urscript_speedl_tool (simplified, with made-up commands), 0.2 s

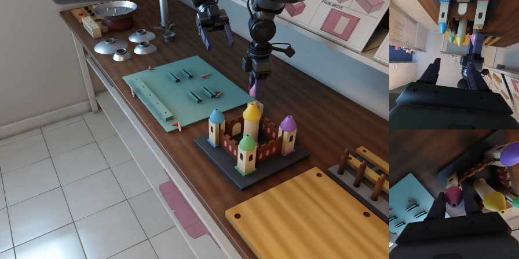R 169 593 950, 0 100 1, 15 1 -99, 42. L 61 476 1052, 22 42 -88, 97 -1 24, 64. Base. Camera 748, -2 61 79, 100 4 0

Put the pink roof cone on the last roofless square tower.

right: speedl(in_tool([0.005, 0.005, 0.072, -0.02, 0.02, 0.00]), a=5)
right: rq_move(153)
left: speedl(in_tool([0.000, 0.000, 0.000, 0.00, 0.00, 0.00]), a=5)
left: rq_move(82)
set_base([0.000, 0.000, 0.00])
